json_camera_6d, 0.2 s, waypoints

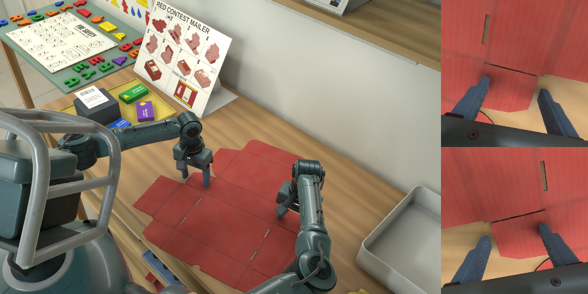R 204 208 1208, -4 70 71, -86 -38 33, 67. L -76 95 1324, 6 75 66, -87 -29 40, 67. Base. Camera 997, 0 -72 -69
{"right": {"position": [0.204, 0.208, 1.208], "rotation": [-0.502, 0.599, -0.624, -0.864, -0.383, 0.327], "gripper": 0.067}, "left": {"position": [-0.076, 0.095, 1.324], "rotation": [-0.497, 0.595, -0.631, -0.866, -0.294, 0.405], "gripper": 0.067}, "base": [0.000, 0.000, 0.000]}

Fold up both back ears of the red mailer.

{"right": {"position": [0.194, 0.202, 1.212], "rotation": [-0.501, 0.598, -0.626, -0.864, -0.394, 0.314], "gripper": 0.066}, "left": {"position": [-0.066, 0.099, 1.319], "rotation": [-0.500, 0.593, -0.632, -0.864, -0.288, 0.413], "gripper": 0.066}, "base": [0.000, 0.000, 0.000]}
